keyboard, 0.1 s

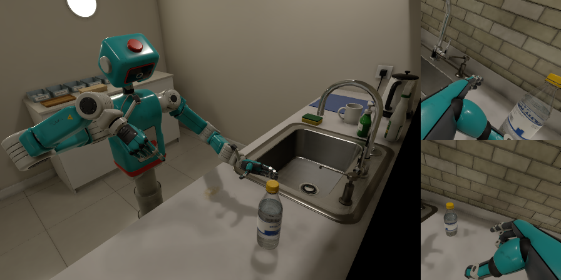R -140 290 474, 49 82 30, 53 0 -85, 40, tips 10 -3 82, 10 65 83, 4 29 49, -7 26 44, -14 25 39. L 126 483 603, 6 14 -99, -100 0 -6, 63, tips 10 25 70, 14 -88 70, 3 -87 71, -8 -88 68, -21 -83 54. Camera 617, -3 49 87, 100 6 0

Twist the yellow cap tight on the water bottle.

esc
